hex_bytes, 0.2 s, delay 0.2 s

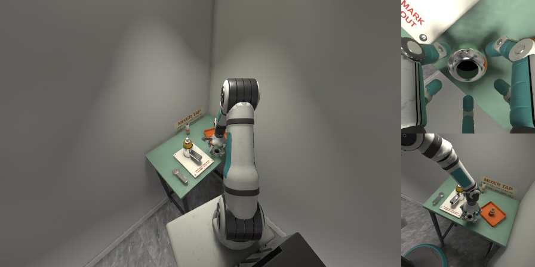R 117 823 607, 0 100 0, 74 0 67, 83, tips 0 -49 147, 47 -15 147, 29 40 147, -29 40 147, -47 -15 146. Base. Head -26 47. Camera 887, 0 74 68, 100 0 0

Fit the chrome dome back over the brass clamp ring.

8048088DA800800800795800800800800800800800800800800800800800800800800800800800800
